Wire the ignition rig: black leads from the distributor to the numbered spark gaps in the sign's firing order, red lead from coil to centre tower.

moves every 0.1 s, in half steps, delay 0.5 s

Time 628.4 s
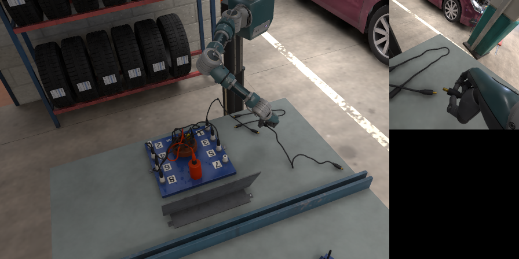C543 R564801575477597511586515549004t518533606i519559608m506545563r490543556l478542551e498708591

R477494483468528502500
R479494481468528502500
R477496481468526504500
R475496482468526506500
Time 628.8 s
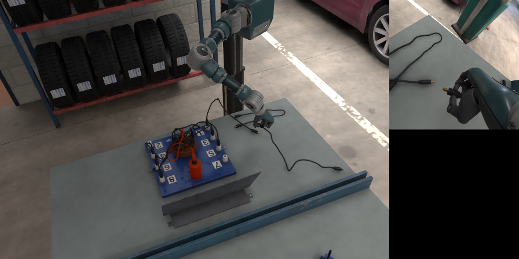C543 R558800570476597493593525528004t518533606i519559608m506545563r490543556l478542551e487704596

R475496482468526504500
R476496479468526504500
R474496480467526506500
R474496478467526506500
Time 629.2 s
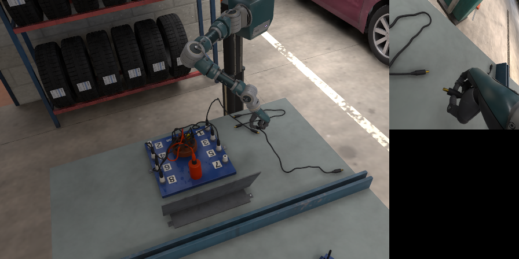C543 R553799565472593478595530504004t517533606i519559608m506545563r490543556l478542551e480703601

R474496478467526506500
R471496476467524506500
R471496476467524506500
R467496477467524506500
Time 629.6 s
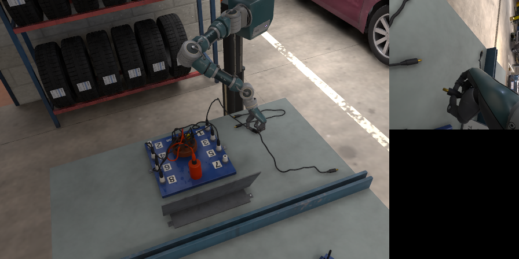C543 R548798561464586465593531481004t517533606i519559608m506545563r490543556l478542551e477704603

R465496476467524506500
R463494474465524507500
R460494473465524509500
R458494472467524508500
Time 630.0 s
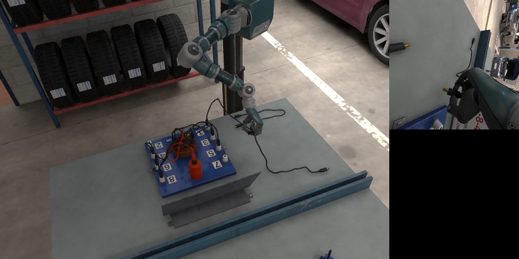C543 R542797555452575454586529458004t517533606i519559608m506545563r490543556l478542551e478705603

R455494470467522508500
R446494466465522509500
R439496464467522508500
R434504461473518507500
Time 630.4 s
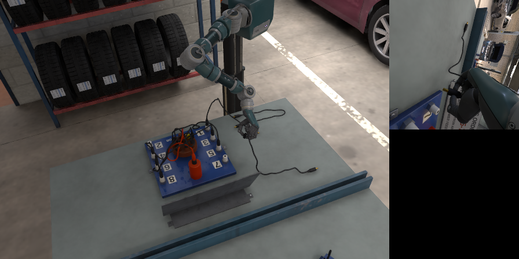C543 R534796550441561447576520438004t517533606i519559608m506545563r490543556l478542551e481707601

R436512459479512505500
R446516466486506503500t501508496
R461514477
R481508490
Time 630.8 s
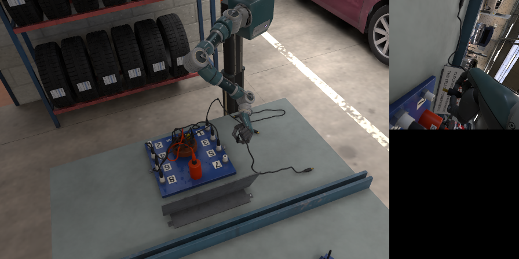C543 R524794543429545446564508424004t517533606i519559608m506545563r490543556l478542551e485711598

hold
hold
R501498504
hold
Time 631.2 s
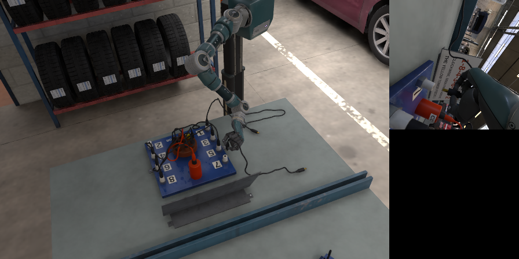C543 R511796535422534447556498417004t517533606i519559608m506545563r490543556l478542551e486714598

R500500502500502498500
R500502500501502496500
R500508500500500492500
R500512500499500490500
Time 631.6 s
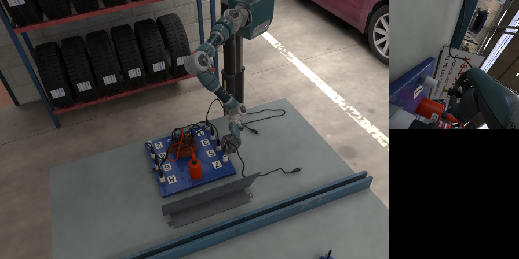C543 R509797533422533446556498417004t517533606i519559608m506545563r490543556l478542551e486714598

R500512500499500490500
R500510500500500492500
R500508502499500494500
R501508504499500496500
R501508504e513502493
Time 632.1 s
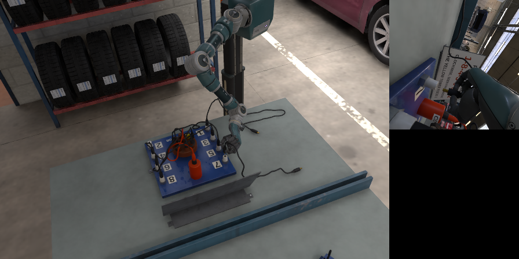C543 R509798533423536447556497417004t517533606i519559608m506545563r490543556l478542551e486714598

R500508502e513502493
R500506502
hold
Rt502509496i501489495
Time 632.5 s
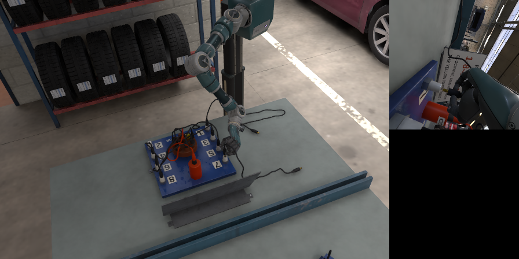C543 R509801532425540447555493417004t517533606i519559608m506545563r490543556l478542551e486715598

Rt502510495i502488494
Rt502508496i502490495
Rt502509496
Rt503511495i502488493
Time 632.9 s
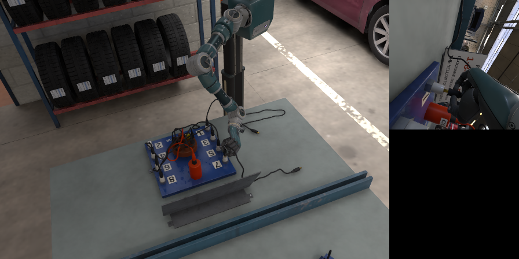C543 R509803532426540447555493417004t516533606i519559608m506545563r490543556l478542551e488715597

Rt503512494i503486492
Rt503514493i503485491
R499502502t503513493i503486492
R499506502t503514492i503485491
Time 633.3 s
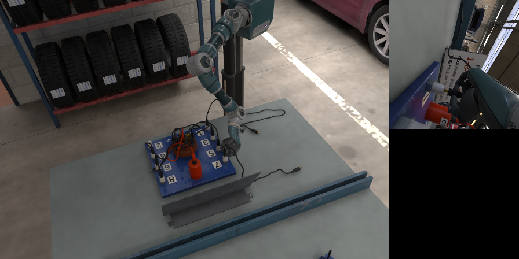C543 R509803532426541447555493417003t516533606i519559608m506545563r490543556l478542551e488715597

R498510507t503516491i503483490
R494516510t504517491i504482489
R493520512t504517491
R495522512
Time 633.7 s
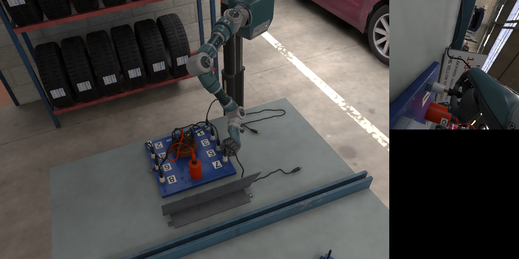C543 R509803532426541447555493417003t516533606i518558608m506545563r490543556l478542551e488715597

R497522511
R496522507
R493522506
R491520506
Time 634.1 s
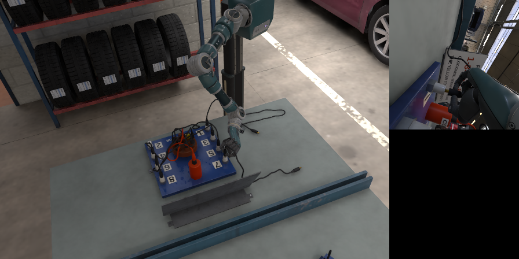C543 R509804532426541447555492417003t516534606i519559608m506545563r490543556l478542551e489716597

R492514510
R494514510
hold
hold
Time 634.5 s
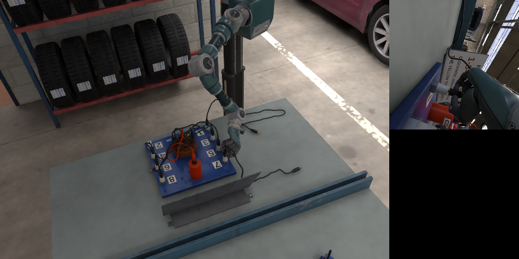C543 R509806533426540447555491417002t515534605i518559608m506545563r490543556l478542551e490717597

hold
R497506505
R500500502
R500498500
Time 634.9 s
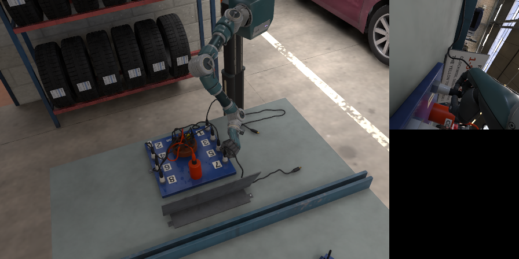C543 R509807532426541447555491417002t515535605i518559608m506545563r490543556l478542551e490718597

R500498500
hold
hold
hold
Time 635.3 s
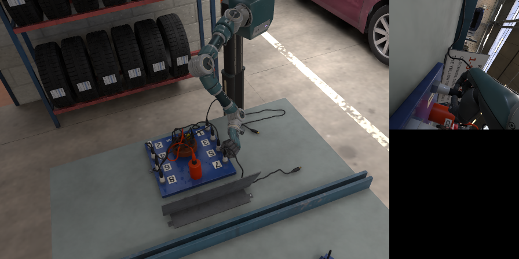C543 R509806532426541447555492417002t515534605i518559608m506545563r490543556l478542551e490718597

R499502502
Rt503512494i503488493m500500502r500499502l500500501
Rt501501498i500499497m500499506r500499503l501498505
Rt501495501i499507499m500497509r500498508
Rt500493502i496509500m500499508r500499505l501498507
Rt500492503i497508501m500500506l500499506
